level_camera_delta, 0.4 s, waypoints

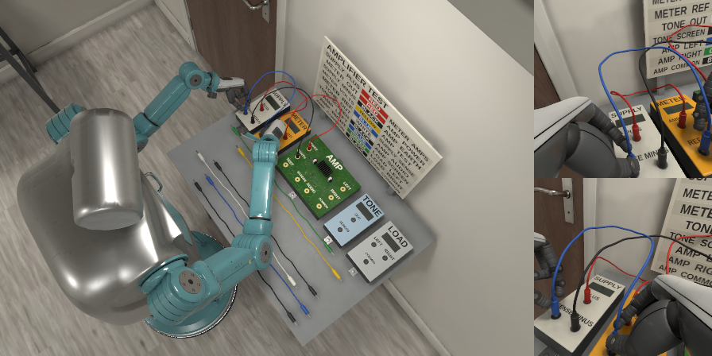R -6 1262 661, -35 85 39, 74 -1 68, 2, tips 16 35 124, 17 60 126, 7 45 63. L -78 1262 759, 37 85 -38, -73 0 -69, 3, tips 14 -34 124, 16 -59 126, 6 -45 63. Base. Camera 1348, 0 93 36, 100 0 0

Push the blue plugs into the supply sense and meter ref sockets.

R500499500499500501503t500498500i499500499m500499508 L500499500500500500502t501501500i500500500m500501509 B500500500
